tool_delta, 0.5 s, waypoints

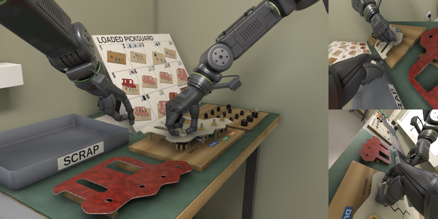R 43 243 655, -5 100 -2, -83 -5 -55, 11, tips 14 22 90, 14 56 91, 5 36 62, -8 34 55, -18 33 49. L -115 207 615, -11 99 8, -62 0 -78, 0, tips 28 -66 80, 24 -92 102, 5 -33 54, -8 -32 50, -19 -32 46. Base. Camera 273, 0 26 96, 100 -1 0

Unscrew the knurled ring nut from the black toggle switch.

R503502498499503474493t500504499i501494498m500500498r500500497l500500498 L500500500500500500501t500500500i500501500m500500500r500500500l500500500
